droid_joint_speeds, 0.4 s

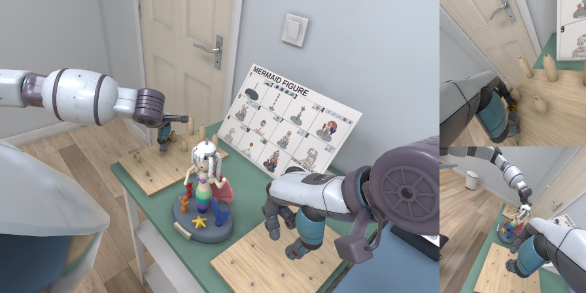R joints 146 56 -91 131 112 -59 -5, 520 -62 222, 0 -2 -100, 19 98 -2, 7, tips 21 38 153, 23 78 155, 8 54 93. L joints 122 82 -95 121 46 -84 96, 655 516 11, 3 2 -100, -62 -79 -3, 8, tips 24 -36 133, 27 -75 135, 9 -54 91. Torso joints 293. Camera 239 -167 609, 57 56 -60, 74 -67 8

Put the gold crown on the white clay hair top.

[0.00, 0.00, 0.00, 0.00, 0.00, 0.00, 0.00, 0.94, 0.000, 0.000, 0.000, 0.000, 0.000, 0.000, 0.000, 0.000, 0.000, 0.02, 0.01, 0.03, 0.01, 0.03, -0.03, -0.03, 0.97, 0.000, -0.006, -0.001, 0.000, 0.006, -0.001, 0.000, 0.000, -0.008, 0.000]
